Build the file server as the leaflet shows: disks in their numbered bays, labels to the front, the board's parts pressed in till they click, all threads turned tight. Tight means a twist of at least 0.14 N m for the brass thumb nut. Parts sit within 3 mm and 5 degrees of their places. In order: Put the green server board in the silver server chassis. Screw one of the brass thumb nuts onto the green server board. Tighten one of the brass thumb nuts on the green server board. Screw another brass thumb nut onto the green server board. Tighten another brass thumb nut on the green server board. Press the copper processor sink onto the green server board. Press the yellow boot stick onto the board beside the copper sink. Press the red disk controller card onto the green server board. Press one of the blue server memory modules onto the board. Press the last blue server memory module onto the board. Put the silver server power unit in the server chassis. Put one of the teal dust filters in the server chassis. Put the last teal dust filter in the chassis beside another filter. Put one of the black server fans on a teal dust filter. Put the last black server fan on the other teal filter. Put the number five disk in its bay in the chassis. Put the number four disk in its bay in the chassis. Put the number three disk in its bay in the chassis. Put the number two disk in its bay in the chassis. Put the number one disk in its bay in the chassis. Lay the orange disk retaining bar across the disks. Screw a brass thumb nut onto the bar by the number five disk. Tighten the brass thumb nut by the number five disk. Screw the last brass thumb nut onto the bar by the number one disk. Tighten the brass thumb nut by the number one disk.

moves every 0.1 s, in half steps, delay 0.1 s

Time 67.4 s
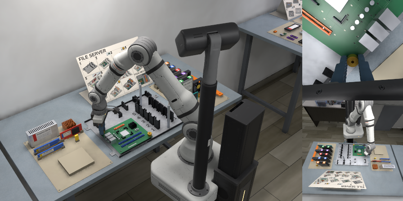C536 R431795589500600500486500401021e487666564

R500496500500390500500
R500498500499390502500
R500500500500390500500
R502500501500390500500
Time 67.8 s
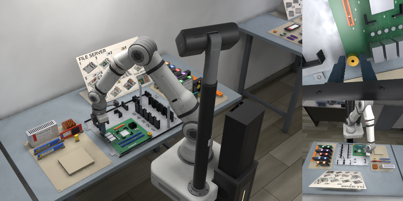C536 R431795589499600500556501417028e487666564

R501500498500390500500
R500500500500390500500
R500500500500390500500
R502500501500390500500
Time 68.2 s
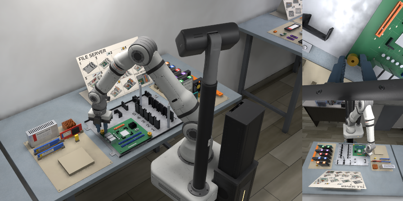C536 R431795589499600501599501484028e487666564

R502500501500390500500
R500500500500390500500
R500500500500390500500
R500500500500390500500
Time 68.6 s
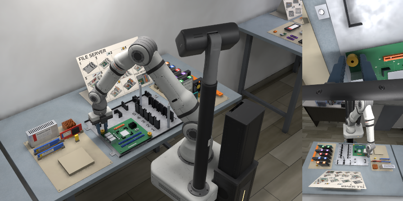C536 R431795590499600501579500561028e487666564

R500498500500390500500
R500498500500390500500
R500500500500390500500
R500500500500388500500
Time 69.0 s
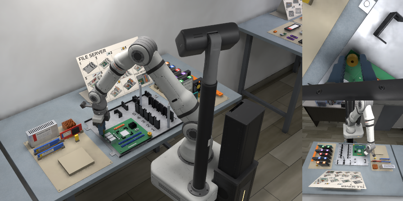C536 R431795590499600500510500600028e487666564

R500500500500388500500
R500500500500390500500
R500500500500390500500
R500500500502390501500
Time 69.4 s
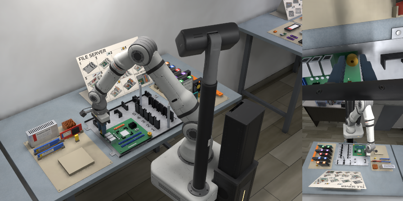C536 R431795590499600500434500575028e487666564

R501498498502390501500
R501498498500390500500
R500500500500390500500
R502500501500390500500
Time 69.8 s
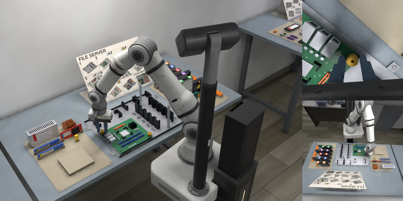C536 R431795589499600501400499503028e487666564

R502500501500390500500
R500500500500404500489
R500500500500480500500
R500500500500562500500
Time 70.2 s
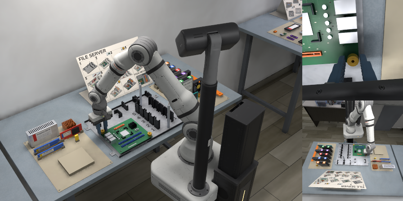C536 R431795590499600501427500432028e487666564

R500498500500604500500
R500498500500610500500
R500498500500610500500
R500498500500610500500
